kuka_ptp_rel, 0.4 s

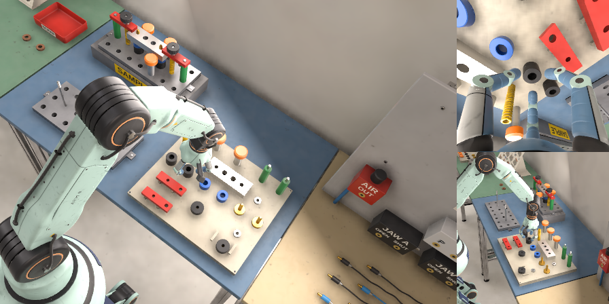R joints 14 26 108 12 43 -129, 436 -87 50, -3 12 -99, -27 96 13, 46, tips 0 -31 146, 27 15 146, -27 15 146. Torso joints 280. Base. Camera -61 -377 1149, 48 18 -86, 57 -81 16

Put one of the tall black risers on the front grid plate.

PTP_REL {A1 -0.07, A2 2.18, A3 0.19, A4 0.59, A5 -2.33, A6 -0.72}
GRIP(46.6)
